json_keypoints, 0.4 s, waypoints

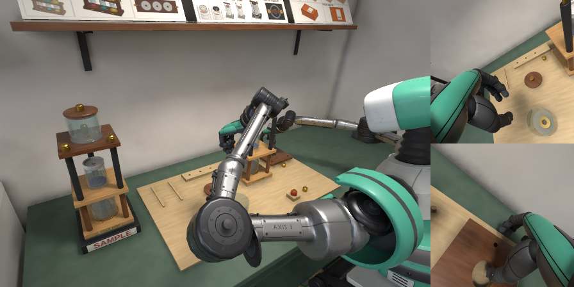R 733 -195 49, -1 -1 -100, 100 0 -1, 70, tips 15 5 124, 24 89 125, 7 89 125, -10 40 66, -22 39 60. L 438 251 283, 0 -1 -100, -98 -17 0, 27, tips 15 -26 125, 24 -68 126, 6 -68 126, -10 -40 66, -21 -39 59. Base. Camera -79 665 660, 74 -48 -46, -54 -84 2
{"right": {"points": [733.5, -193.9, 169.5, 688.0, -195.4, 49.7, 777.7, -195.3, 49.2], "thumb": [15.3, 4.6, 124.0], "index": [23.8, 89.2, 125.4], "middle": [6.5, 89.5, 125.3], "ring": [-9.8, 40.4, 66.1], "little": [-21.7, 39.3, 59.7]}, "left": {"points": [437.4, 251.5, 403.3, 414.6, 246.8, 283.3, 460.5, 254.9, 283.3], "thumb": [14.6, -26.1, 124.5], "index": [23.9, -67.7, 125.6], "middle": [6.4, -67.8, 125.6], "ring": [-9.9, -40.0, 65.8], "little": [-21.5, -39.3, 59.1]}, "base": [0.0, 0.0, 0.000]}

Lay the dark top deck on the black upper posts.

{"right": {"points": [734.6, -192.4, 145.0, 690.3, -193.1, 24.8, 780.0, -193.0, 25.2], "thumb": [15.4, 4.4, 124.0], "index": [23.7, 89.3, 125.4], "middle": [6.8, 89.6, 125.3], "ring": [-9.8, 40.4, 66.2], "little": [-21.5, 39.3, 59.8]}, "left": {"points": [437.8, 251.9, 403.0, 414.6, 247.3, 283.0, 461.0, 255.4, 283.0], "thumb": [14.6, -26.2, 124.5], "ring": [-9.9, -40.0, 65.9], "little": [-21.3, -39.4, 59.1]}}
